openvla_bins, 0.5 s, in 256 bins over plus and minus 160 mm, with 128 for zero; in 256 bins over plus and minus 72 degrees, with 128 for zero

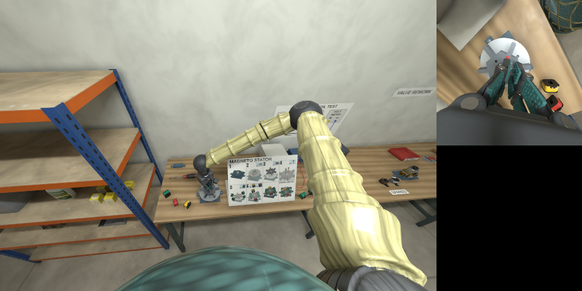R -62 251 876, 8 71 70, -75 50 -43, 7. Base. Camera 878, 0 -75 -66

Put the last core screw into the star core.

128 129 130 128 127 129 0 128 128 128
